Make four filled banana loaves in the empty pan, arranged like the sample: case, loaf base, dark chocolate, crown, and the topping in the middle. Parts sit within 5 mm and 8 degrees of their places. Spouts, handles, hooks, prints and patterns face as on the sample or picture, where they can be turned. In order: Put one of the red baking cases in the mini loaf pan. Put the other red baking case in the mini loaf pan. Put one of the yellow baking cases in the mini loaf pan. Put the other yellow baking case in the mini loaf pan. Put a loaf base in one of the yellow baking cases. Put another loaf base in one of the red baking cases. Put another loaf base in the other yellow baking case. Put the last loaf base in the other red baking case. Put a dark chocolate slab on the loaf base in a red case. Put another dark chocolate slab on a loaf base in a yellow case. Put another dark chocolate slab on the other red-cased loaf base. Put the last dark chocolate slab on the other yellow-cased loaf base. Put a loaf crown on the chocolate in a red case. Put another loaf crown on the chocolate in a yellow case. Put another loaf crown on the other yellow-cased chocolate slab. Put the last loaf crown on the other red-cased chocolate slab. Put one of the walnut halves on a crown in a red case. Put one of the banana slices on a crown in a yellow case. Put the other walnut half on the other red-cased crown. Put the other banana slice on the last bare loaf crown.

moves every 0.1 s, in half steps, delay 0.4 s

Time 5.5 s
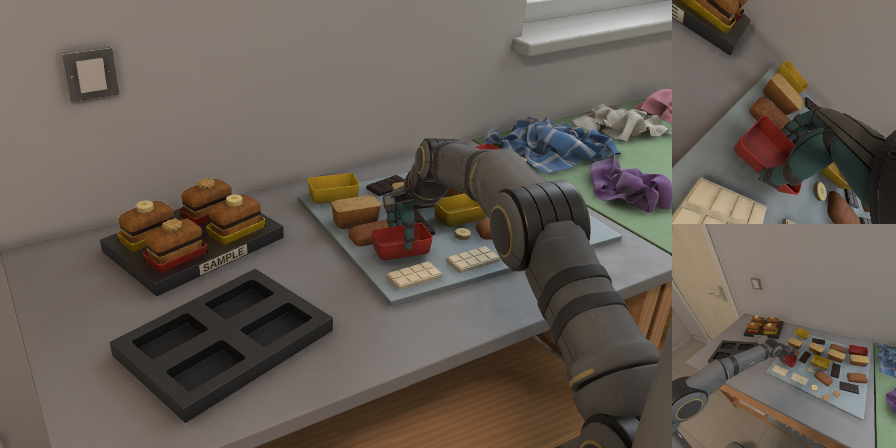C531 R526662515500600500472500596052t513507605i518572605m504572605e552599415

R402490396498480499500
R401496394498478499500
R401498394498478499500
R400498396500476500500
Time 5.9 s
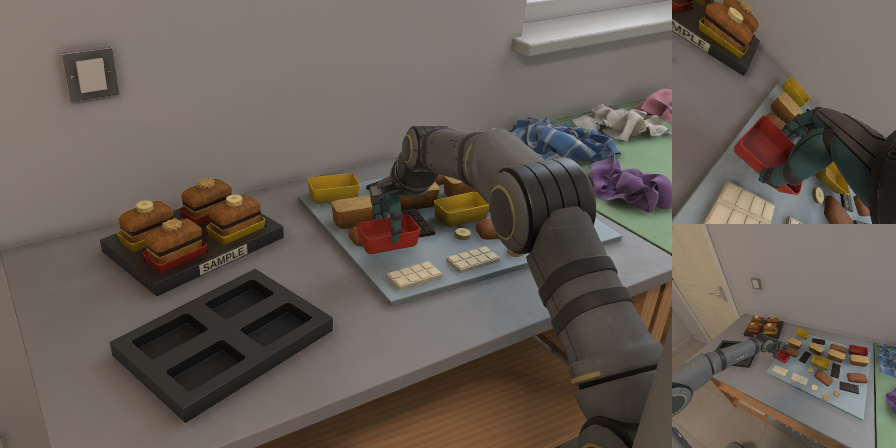C531 R516655504500600500467499594052t513507605i518572605m504572605e548586406

R400498396500476500500
R400498396500474500500
R400500396497474501500
R400500396497476501500
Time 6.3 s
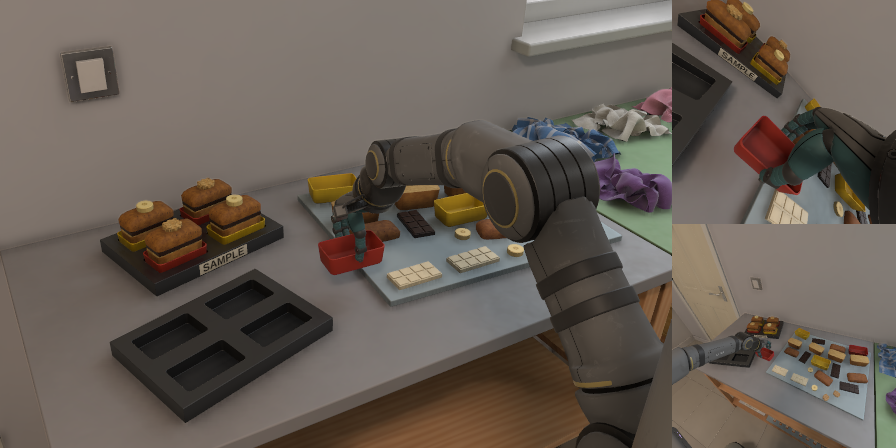C531 R499654487500600500456500590052t513507605i518572605m504572605e544579397

R400500396497476501500
R400500396500478500500
R404502397500480500500
R405506400500482500500
